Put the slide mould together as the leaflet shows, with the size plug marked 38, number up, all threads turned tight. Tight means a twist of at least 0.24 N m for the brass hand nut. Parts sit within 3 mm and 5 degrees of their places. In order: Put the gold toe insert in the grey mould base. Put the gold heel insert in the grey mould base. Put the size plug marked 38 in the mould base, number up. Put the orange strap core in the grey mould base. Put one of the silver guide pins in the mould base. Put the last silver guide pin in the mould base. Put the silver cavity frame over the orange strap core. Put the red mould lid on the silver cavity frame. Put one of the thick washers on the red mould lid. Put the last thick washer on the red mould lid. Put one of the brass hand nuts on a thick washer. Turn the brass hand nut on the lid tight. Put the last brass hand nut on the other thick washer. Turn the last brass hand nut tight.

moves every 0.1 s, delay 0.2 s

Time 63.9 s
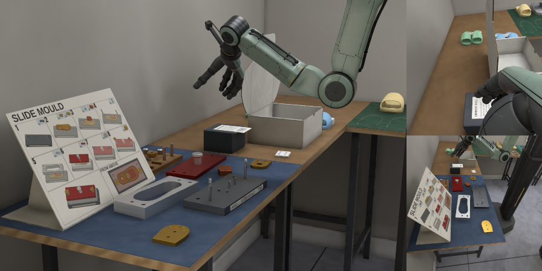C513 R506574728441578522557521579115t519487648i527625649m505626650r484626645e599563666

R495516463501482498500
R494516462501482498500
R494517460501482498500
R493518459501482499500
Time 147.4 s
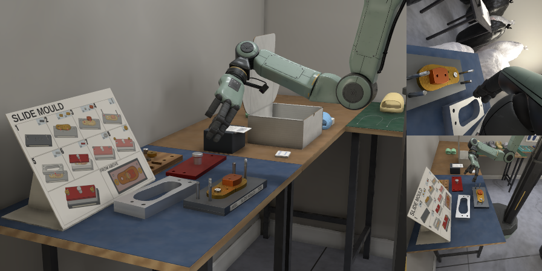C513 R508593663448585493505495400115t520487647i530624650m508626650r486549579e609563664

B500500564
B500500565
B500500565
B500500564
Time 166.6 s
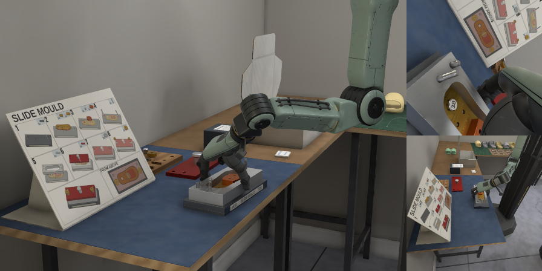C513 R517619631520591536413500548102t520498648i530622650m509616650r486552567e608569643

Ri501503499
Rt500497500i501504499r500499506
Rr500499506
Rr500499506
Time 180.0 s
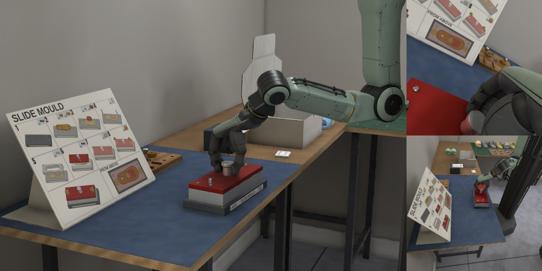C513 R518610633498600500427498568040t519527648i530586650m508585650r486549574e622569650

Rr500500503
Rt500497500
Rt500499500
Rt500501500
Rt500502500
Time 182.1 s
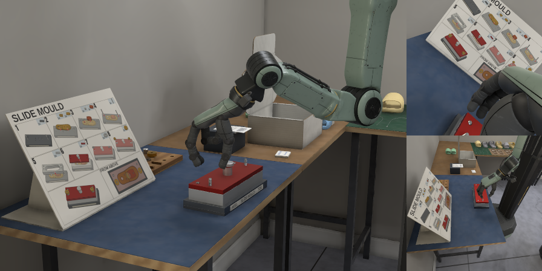C513 R504596600499600500405499532044t519525649i530588650m508588650r486549579e602569639

R485494465499489500500
R489495473499493500500
R494497486499497500500
R498499496
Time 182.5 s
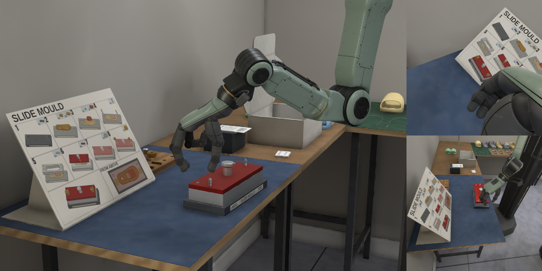C513 R498594584499600500401499516044t520525649i530588650m508588650r486549579e594567632

hold
hold
Rt500499500i500502501m500499500
Rt500491501i499511502m499490496
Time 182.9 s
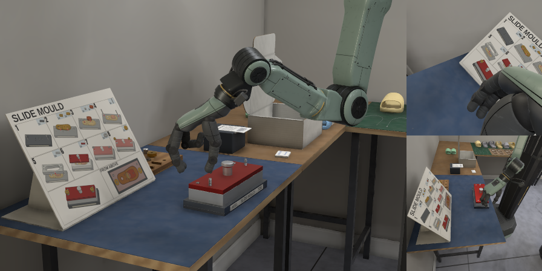C513 R498594583499600499401499516044t519525649i530588650m508588650r486549579e593567632

Rt500478502i495524502m498474476
Rt500470500i493526500m499467453
Rt500475498i493521497m501478449
Rt500484497i494513496
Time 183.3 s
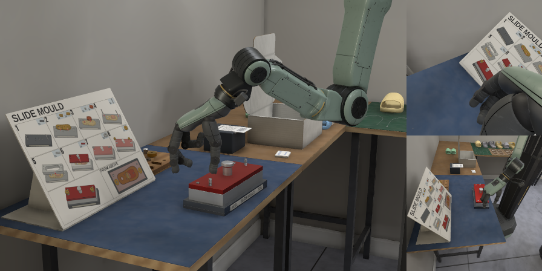C513 R498594583499600499401499516063t519503651i526612652m506560623r486549579e593567632

Rt500492498m501498490
Rm500500497
hold
Rm500501498
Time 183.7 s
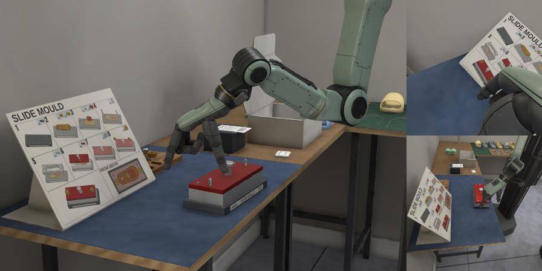C513 R498594583499600499401499516081t519488648i520624649m508552592r486549579e593567632

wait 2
B500500498
B500500492
B500500485
B500500477
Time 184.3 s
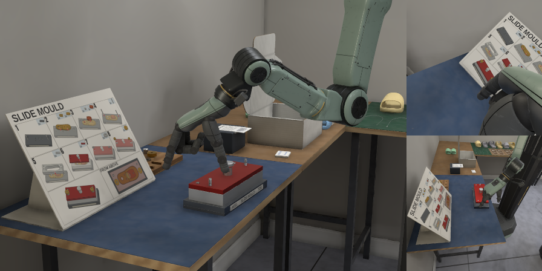C513 R497594584499600499401499516083t519487647i520625648m508553590r486549579e593567632

R500500501 B500500470
B500500464
R500500501 B500500459
B500500453
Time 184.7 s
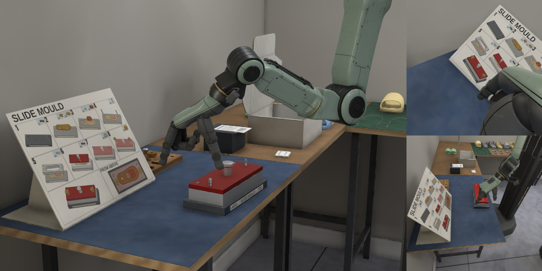C513 R493594594499600499403499524083t519487647i520625648m508553590r486549579e592567635

B500500448
R500500501 B500500444
B500500440
B500500437
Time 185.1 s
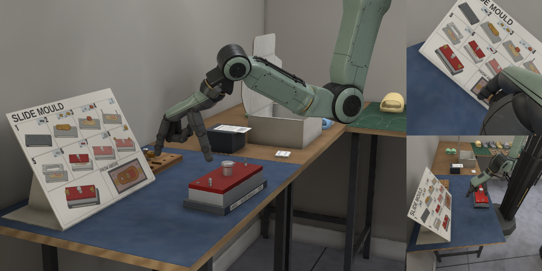C513 R488594615499600499407499538083t519487647i520625648m508553590r486549579e592567641

B500500435
B500500434
B500500432
B500500433
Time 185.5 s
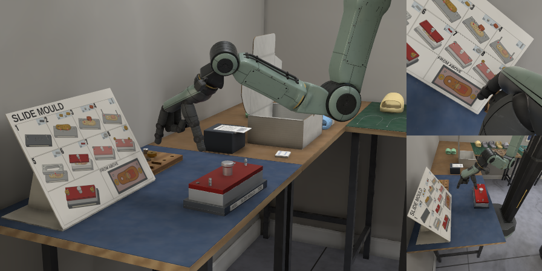C513 R485594644499600499417500555083t519487647i520625648m508553590r486549579e592567649

B500500434
B500500436
B499500437
B499500440
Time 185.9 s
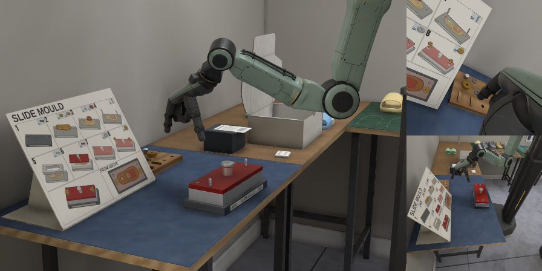C513 R489594673499600500430500571083t519487647i520625648m508553590r486549579e595567656

B500500445
B500500450
B500500454
B500500460
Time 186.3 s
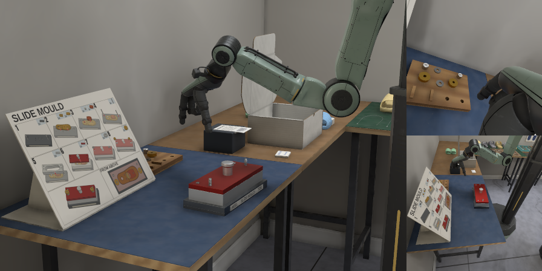C513 R497594698499600500443500582083t519487647i520625648m508553590r486549579e598567662

B500500466
B500500473
R499500499 B500500480
B500500486
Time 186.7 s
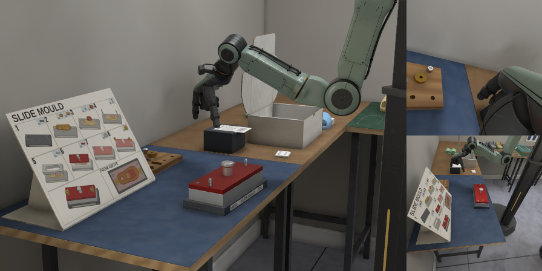C513 R504594713499600500453500588083t519487647i520625648m508553590r486549579e600567665

hold
hold
hold
B500500500
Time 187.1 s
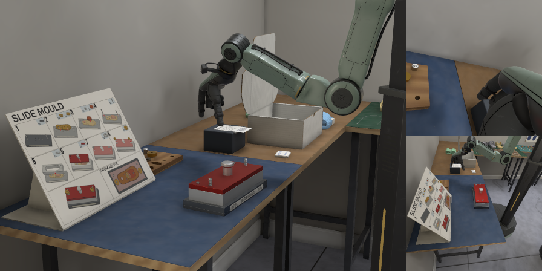C513 R506594717499600500457500590083t519487647i520625648m508553590r486549579e600567666

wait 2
R496503485500499500500t500507501i499492501
R491507469500497500500t500511501i499488501
R488510459500496500500t500513501i500487501
R486511455500496500500t500511500i500489500
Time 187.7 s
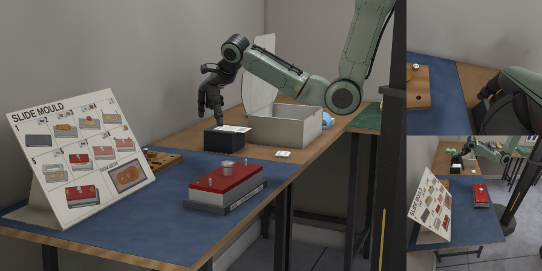C513 R505595713499600500455500589076t520491648i519619649m508553590r486549579e601567665

R485511453500495500500t500511500i500490500
R484512453499494500500t500510499i500490496
R483512453499493500500t500510495i500490490
R482512455499492500500t501511487i502490485
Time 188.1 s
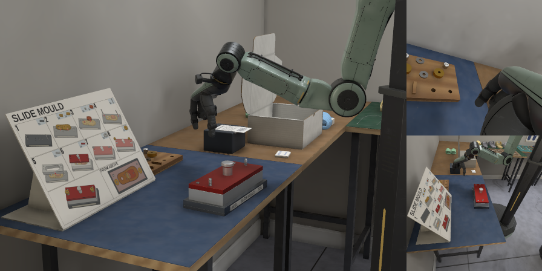C513 R499600692499600501449499586053t520506649i519604649m508553590r486549579e601568661

R480513455499492500500t502511482i503491485
R479514456499492500500t502507486i502491491
R476515459499492500500t501507492i501496496
R471515465499492500500i500497500
